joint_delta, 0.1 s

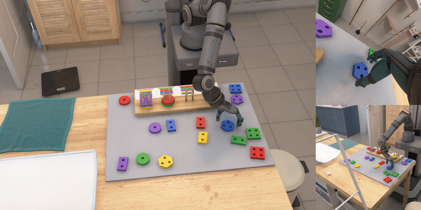R joints -16 47 -29 93 74 58 -120, 530 57 793, 0 0 -100, 39 92 0, 66, tips 13 -1 105, 18 78 105, 3 79 105. Torso joints 492. Base. Camera 1427 -249 1813, -71 3 -70, 9 99 -5

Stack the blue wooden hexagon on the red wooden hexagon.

R500502501500502498498499t500502500i500498500m500497500 B500500500
